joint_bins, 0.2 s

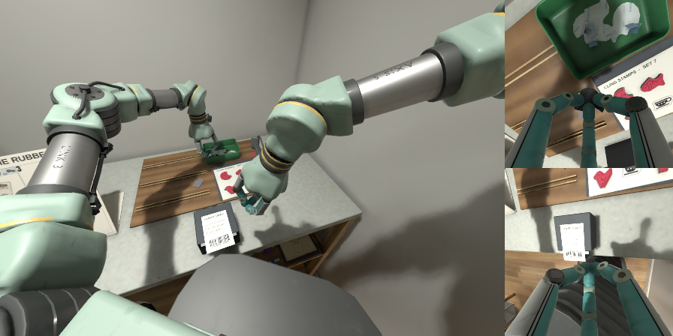R joints 128 7 -109 117 -75 51 -8, 335 103 201, -1 33 -94, 3 -94 -33, 0, tips 0 -7 147, 7 4 147, -6 5 147. L joints 107 41 -122 66 -97 92 -62, 599 375 99, 0 0 -100, 59 -81 0, 9, tips 0 16 143, 13 -10 144, -4 -2 138. Torso joints 294. Base. Camera 106 27 535, 71 21 -67, 28 -96 0

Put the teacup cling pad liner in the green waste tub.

128 128 128 128 128 128 128 0 128 128 128 128 128 128 128 128 128 132 140 125 138 124 128 133 0 128 128 128 128 128 128 128 128 128 128 127 128 121
